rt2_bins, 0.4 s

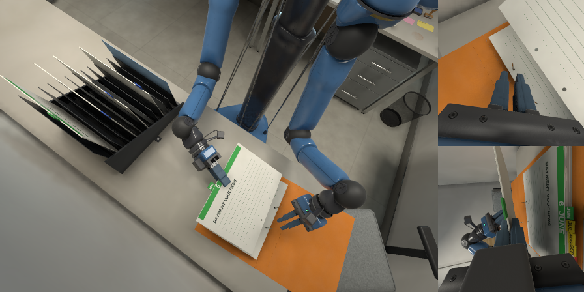R 526 234 131, 9 97 -23, 13 -24 -96, 6. L 475 465 94, 57 -14 -81, -42 -90 -14, 13. Base. Camera 681 260 760, -34 -19 -92, -69 71 11

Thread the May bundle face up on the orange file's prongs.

0 122 145 110 147 142 117 254 117 144 119 144 136 145 219 128 128 128
